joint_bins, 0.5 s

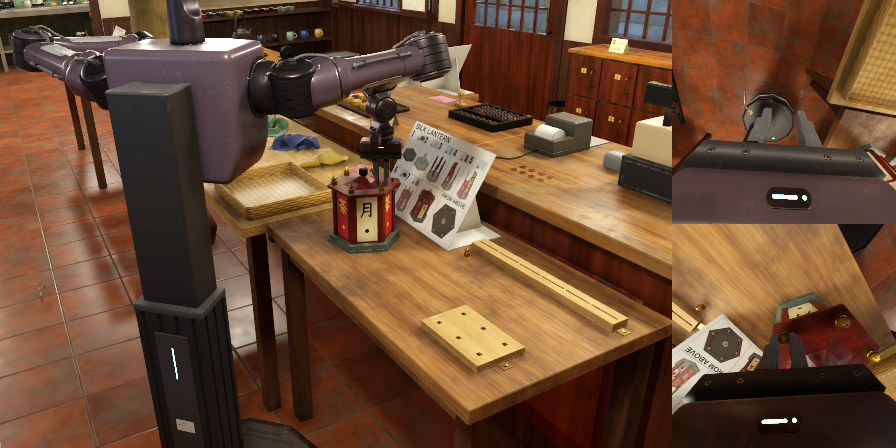R joints 104 55 -120 99 -70 5 -56, 477 -302 209, -1 0 -100, -16 99 0, 14. L joints 123 72 -124 114 -84 8 1, 413 349 295, 0 -1 -100, 78 -63 0, 36. Torso joints 833. Base. Camera -1116 -697 826, 86 29 -41, 30 -95 -4

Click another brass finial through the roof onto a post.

122 125 127 123 133 127 126 14 127 126 128 126 129 129 128 83 128 128 128 128
